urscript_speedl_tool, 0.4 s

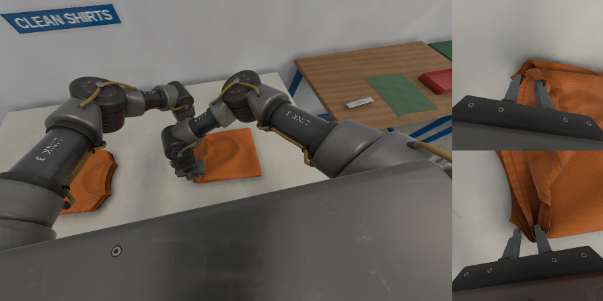R -141 684 239, -1 100 7, 99 0 14, 28. L -168 685 427, 0 100 0, 99 0 14, 28. Base. Head -12 62. Camera 729, 0 88 47, 100 0 0

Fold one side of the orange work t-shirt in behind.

speedl(in_tool([-0.028, 0.001, -0.003, 0.00, 0.00, 0.00]), a=5) # right
rq_move(189) # right
speedl(in_tool([0.030, -0.002, 0.001, 0.00, 0.00, 0.00]), a=5) # left
rq_move(189) # left
set_base([0.000, 0.000, 0.000])
set_head([0.00, 0.00])
